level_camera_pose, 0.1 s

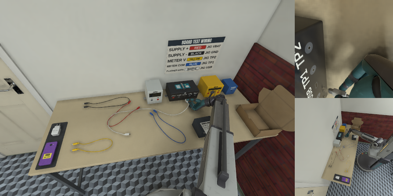R 318 801 740, -92 -4 39, -5 100 -1, 0, tips 16 39 123, 16 60 122, 6 35 84, -8 30 76, -18 32 68. Base. Head 0 46. Camera 849, 0 72 69, 100 0 0
R579700435408496539495600499000t500500500i500500500m500500500r500500500l500500500 B500500500 E500500

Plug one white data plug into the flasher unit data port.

R579700436408496539495600499000t500503499i500498500m500500501r500500499l501500501 E499500
